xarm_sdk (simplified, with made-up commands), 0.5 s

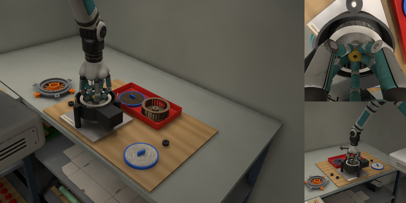R 542 152 116, 0 0 -100, 0 -100 0, 22, tips 0 -19 146, 18 -6 145, 11 15 146, -11 16 146, -18 -5 145. Base. Camera -59 -485 652, 71 46 -53, 58 -81 7
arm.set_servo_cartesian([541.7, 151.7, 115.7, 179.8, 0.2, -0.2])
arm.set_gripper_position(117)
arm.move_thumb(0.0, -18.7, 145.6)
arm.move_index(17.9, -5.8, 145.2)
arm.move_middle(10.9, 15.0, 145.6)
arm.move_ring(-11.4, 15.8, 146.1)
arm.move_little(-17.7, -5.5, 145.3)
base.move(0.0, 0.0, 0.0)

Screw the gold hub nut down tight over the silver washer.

arm.set_servo_cartesian([541.6, 151.7, 114.6, 180.0, 0.0, -57.5])
arm.set_gripper_position(38)
arm.move_thumb(0.0, -9.1, 140.8)
arm.move_index(6.9, -0.2, 138.7)
arm.move_middle(4.9, 4.9, 139.9)
arm.move_ring(-3.6, 1.7, 138.0)
arm.move_little(-4.9, -1.7, 138.5)
base.move(-0.1, 0.0, 0.0)
